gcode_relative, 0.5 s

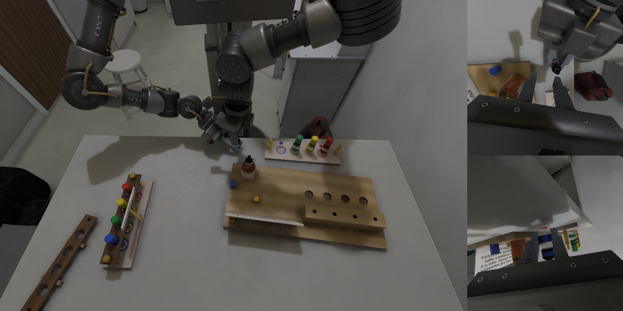R 364 -18 25, 47 70 -53, -83 55 0, 23. L 390 -19 107, 0 0 -100, -86 50 0, 31. Base. Camera 819 -66 666, -54 4 -84, 10 100 -1

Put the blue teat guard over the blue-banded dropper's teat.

T1 G91 G1 X0.0 Y0.0 Z0.0 A0.0 B0.0 C0.0 S0.0
T2 G91 G1 X101.9 Y-23.3 Z3.7 A0.1 B0.2 C13.4 S36.4
